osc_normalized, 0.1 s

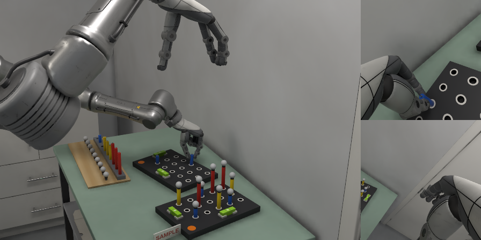R 538 -427 564, 0 0 -100, 100 0 0, 104, tips 9 -10 133, 25 112 135, 7 113 135, -11 113 131. L 811 144 59, -1 0 -100, -99 12 1, 0, tips 17 -40 134, 17 -63 135, 7 -49 68, -11 -47 60. Base. Camera 148 -1282 792, 37 86 -36, 92 -40 0

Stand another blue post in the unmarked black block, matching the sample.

[0.000, 0.000, 0.000, 0.000, 0.000, 0.000, -1.00, 0.000, 0.000, 0.000, 0.000, 0.000, 0.000, 0.000, 0.000, 0.000, 0.000, 0.000, 0.000, 0.002, -0.002, -0.008, 0.000, 0.000, 0.000, 1.00, 0.000, 0.000, 0.000, 0.000, 0.000, 0.000, 0.000, 0.000, 0.000, 0.000, 0.000, 0.000, 0.000, 0.000, 0.000]
